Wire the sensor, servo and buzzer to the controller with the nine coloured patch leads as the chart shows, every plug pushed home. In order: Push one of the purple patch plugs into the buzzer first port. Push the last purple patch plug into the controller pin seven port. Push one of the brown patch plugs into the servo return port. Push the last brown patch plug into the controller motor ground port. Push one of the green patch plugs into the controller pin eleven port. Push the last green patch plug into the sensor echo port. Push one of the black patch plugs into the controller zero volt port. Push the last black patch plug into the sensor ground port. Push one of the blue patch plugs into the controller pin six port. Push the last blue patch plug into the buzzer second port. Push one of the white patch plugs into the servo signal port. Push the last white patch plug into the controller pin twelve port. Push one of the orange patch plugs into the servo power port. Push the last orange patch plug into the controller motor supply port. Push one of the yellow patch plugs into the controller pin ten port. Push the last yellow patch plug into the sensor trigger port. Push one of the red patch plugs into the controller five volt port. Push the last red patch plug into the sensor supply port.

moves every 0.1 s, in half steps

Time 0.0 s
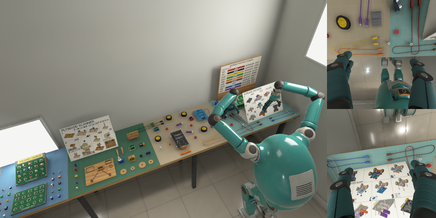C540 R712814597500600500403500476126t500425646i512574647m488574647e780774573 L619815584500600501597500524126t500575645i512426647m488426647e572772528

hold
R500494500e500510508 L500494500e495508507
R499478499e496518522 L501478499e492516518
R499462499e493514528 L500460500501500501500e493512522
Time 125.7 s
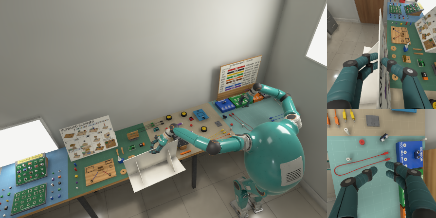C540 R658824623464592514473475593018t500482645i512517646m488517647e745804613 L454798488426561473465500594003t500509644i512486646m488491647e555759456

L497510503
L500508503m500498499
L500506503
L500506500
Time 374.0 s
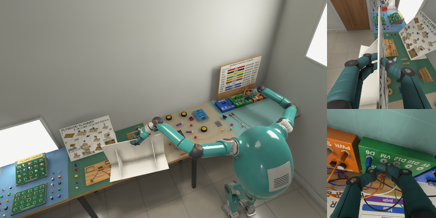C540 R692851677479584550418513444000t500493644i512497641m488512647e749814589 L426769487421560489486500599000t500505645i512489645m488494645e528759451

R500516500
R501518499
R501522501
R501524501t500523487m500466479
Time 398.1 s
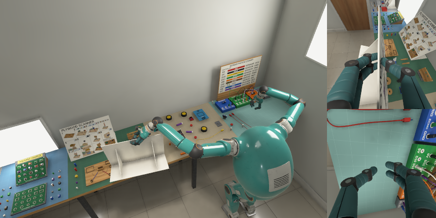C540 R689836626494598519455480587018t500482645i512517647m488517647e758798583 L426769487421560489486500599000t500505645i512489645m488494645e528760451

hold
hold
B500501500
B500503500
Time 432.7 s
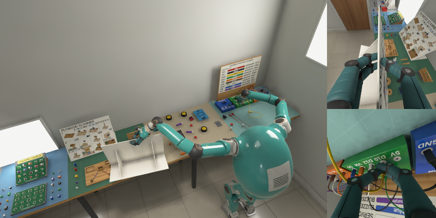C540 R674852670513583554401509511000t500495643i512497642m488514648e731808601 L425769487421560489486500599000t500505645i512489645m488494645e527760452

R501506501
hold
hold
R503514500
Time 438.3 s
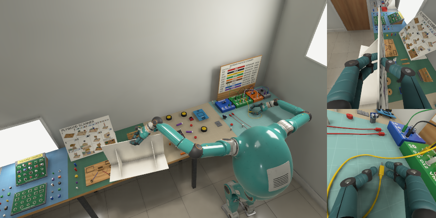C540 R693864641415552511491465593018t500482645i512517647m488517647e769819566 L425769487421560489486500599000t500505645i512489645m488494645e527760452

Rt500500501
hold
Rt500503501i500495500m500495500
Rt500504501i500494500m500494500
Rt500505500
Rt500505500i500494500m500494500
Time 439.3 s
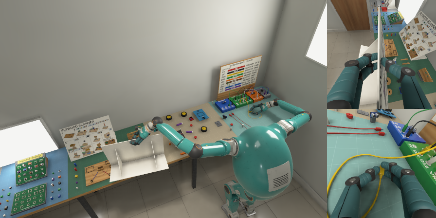C540 R693864641415552511491465593004t500488646i512506647m488512648e769819566 L425769487421560489486500599000t500505645i512489645m488494645e527760452

Rt500529481i500480487m500474486
Rt500528482i500482489m500473485
R503500500t500521489i500490495m500476488
R510496502t500514494i500496499m500479491
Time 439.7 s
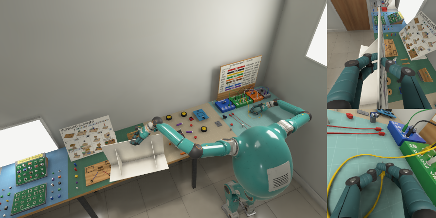C540 R693864641415552511491465593000t500493643i512497641m488512648e769819566 L425769487421560489486500599000t500505645i512489645m488494645e527760452

R517490501t500510496i500499500m500482492
R524480500
R526474498
R516460499
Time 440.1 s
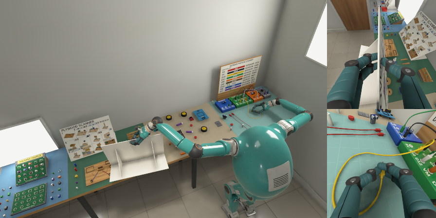C540 R698860641415552511491465593000t500492644i512499643m488512648e770816565 L425769487421560489486500599000t500505645i512489645m488494645e527760452

R506448500e506480495
R500426500503498500500e506468497
R500406500506496500500e504466502
R500388500513490499500e504464499
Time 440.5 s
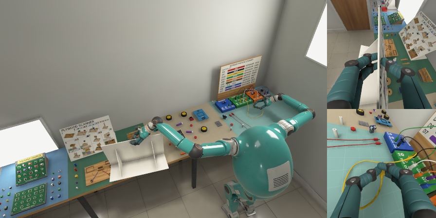C540 R699845641415552511490463593000t500492644i512499643m488512648e772810564 L425769487421560489486500599000t500505645i512489645m488494645e527760452

R500380500521486497500e501464501
R500376500531480496500e498460504
R501374501541474495500e494460511
R500378506548470494500m500481491e488462519
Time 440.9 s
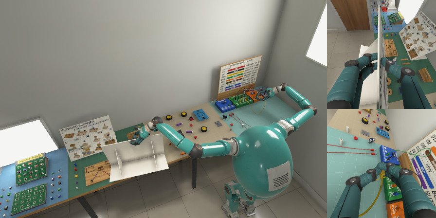C540 R699818641415552511476444579000t500492644i512499643m488512648e771801565 L425769487421560489486500599000t500505645i512489645m488494645e527759452

R495382513553468496500e482466530
R490404522550470495500t500511495
R487428533544474495500
R485440538538476495500e453514561
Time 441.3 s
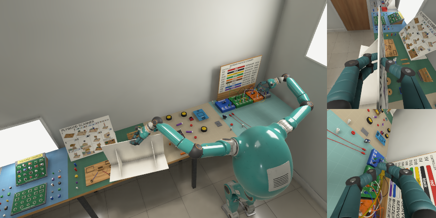C540 R697798645415552511460424551000t500492644i512499643m488512648e765796574 L425769487421560489486500599000t500505645i512489645m488494645e527760452

R482444546543476491500e438520572
R474450558549476485500
R470454565552478480500t500513493i500496497m500480490
R465464578560476470500t500517491i500493496m500477488
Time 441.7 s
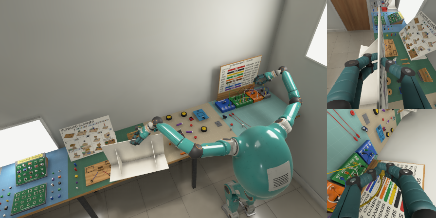C540 R693786658419557514444418510000t500492644i512499643m488512647e751796589 L425769488421560489486500599000t500505645i512489645m488494645e527760452

R457476593569474457500t500520489i500491495m500475487
R454490598568474447500t500523487i500489494m500472485
R453500597564470439500t500525484i500487492m500470483
R446518581560464438500t500527483i500487492m500468482
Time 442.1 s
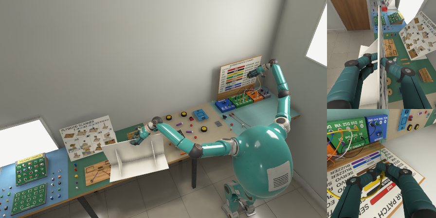C540 R685784676435571527424443467000t500492644i512497642m488512647e729784601 L425769488421560489486500599000t500505645i512489645m488494645e527760452

R434534565554456438500
R424554539547450444500i500487492m500468481
R416570509538446455500
R413584487527448470500t500523487i500490494m500470483
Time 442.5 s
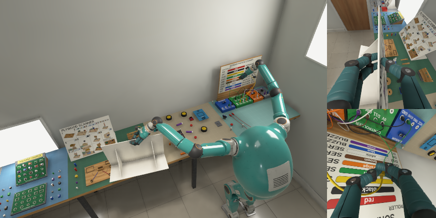C540 R668795687459583537434501424000t500493644i512496641m488512647e715784605 L425769487421560489486500599000t500505645i512489645m488494645e527760452

R415584475515458487500t500518491i500494497m500474487
R415584466506468495500t500512495i500499500m500478490
R420584459501478499500t500510496i500501500m500480491
R427584450499494501500i500500499
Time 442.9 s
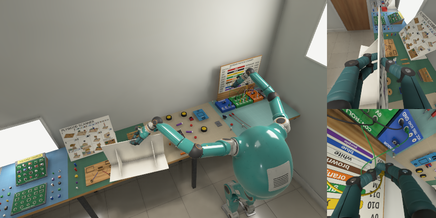C540 R652811681457584532454511412000t500492645i512497642m488512647e714797607 L425769488421560489486500599000t500505645i512489645m488494645e527760452

R435588437499512501500i500499499m500481491
R445586431499528501500
R454586426499538501500t500512494i500498499
R469582431499546501500t500516492i500495498m500478489
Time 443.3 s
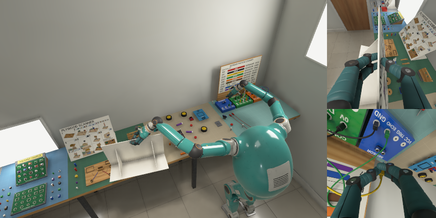C540 R638830667461584537444510418000t500491645i512498642m488511647e718810605 L425769487421560489486500599000t500505645i512489645m488494645e527760452

R486576443499548501500t500519490i500493496m500475487
R496562463499540501500t500522488i500490495m500473486
R499550482499530501500t500525485i500489493m500470483
R500530494500518500500t500521488i500491495m500472485
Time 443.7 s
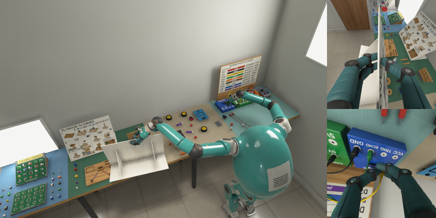C540 R635845657474584548421510440000t500492645i512496642m488512647e717818604 L425769487421560489486500599000t500505645i512489645m488494645e527760452

Rt500515492i500496498m500476488
Rt500510496i500501500m500480491
hold
R500500500t500511495
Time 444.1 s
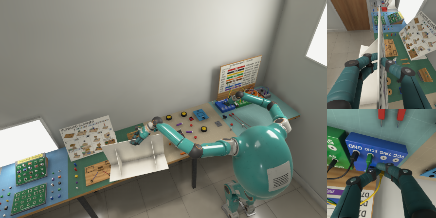C540 R636848657477584549418510444000t500491645i512497642m488511647e717818604 L425769487421560489486500599000t500505645i512489645m488494645e527760452

hold
R500502500500502497500
R499508499500502492500
R496512498501500486500
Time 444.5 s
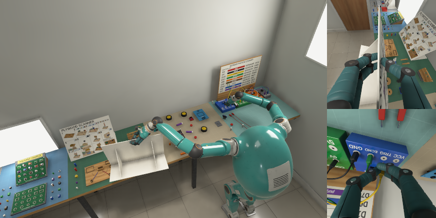C540 R636848657478584550417511445000t500491645i512498642m488511647e716818604 L425769487421560489486500599000t500505645i512489645m488494645e527760452

R496514498501500486500
R497512500500500492500
R500510500499500496500
R501508499
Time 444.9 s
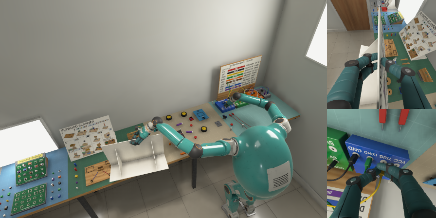C540 R635851657485586550419518445000t500491645i512498642m488511647e712818605 L425769487421560489486500599000t500505645i512489645m488494645e527760452

R500508500
R500508500
Rt500514493i500497498m500479489
Rt500517491i500494497m500476488
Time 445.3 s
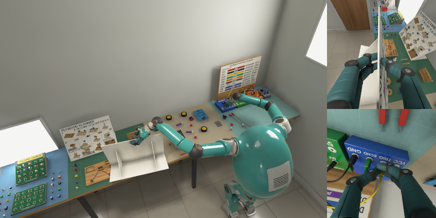C540 R635852656485586550419518444000t500491645i512498642m488511647e712818604 L425769487421560489486500599000t500505645i512489645m488494645e527760452

Rt500520489i500492496m500474486
Rt500523487i500490495m500472484
R500506500t500527483i500487492m500468481
R500512500
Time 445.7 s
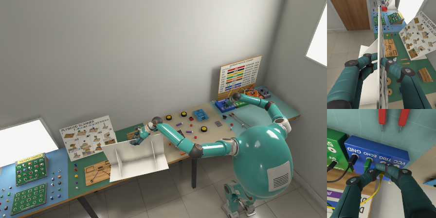C540 R635852656485586550419518445000t500492645i512496641m488511647e712818604 L425769487421560489486500599000t500505645i512489645m488494645e527760452

R501518501t500527483m500467481
R503522500
R503520500
hold
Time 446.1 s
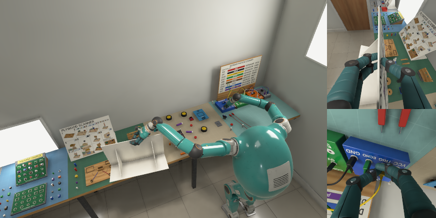C540 R635853656485585550419518445000t500493644i512495641m488511647e713819604 L425769487421560489486500599000t500505645i512489645m488494645e527760452

hold
R503520503
R506524503
R506530503
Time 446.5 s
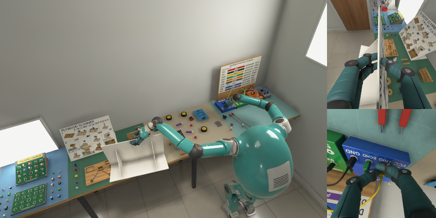C540 R635854657485585550419518445000t500493644i512495641m488511647e713820604 L425769487421560489486500599000t500505645i512489645m488494645e527760452

R504534502
R504530502
Rt500529481m500471485
hold
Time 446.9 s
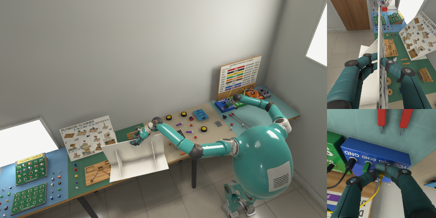C540 R635855657484585551419518445000t500493644i512495641m488511647e713820604 L425769487421560489486500599000t500505645i512489645m488494645e527760452

R504528502
R504522502
R503516500e499498501
R503514500e499498501
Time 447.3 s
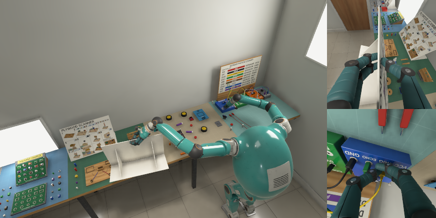C540 R635855657484585551419518445000t500494643i512495641m488512647e713820604 L425769487421560489486500599000t500505645i512489645m488494645e527760452

hold
hold
R503510500t500515492i500494497m500484494
R503504500t500499500i500499500m500499500
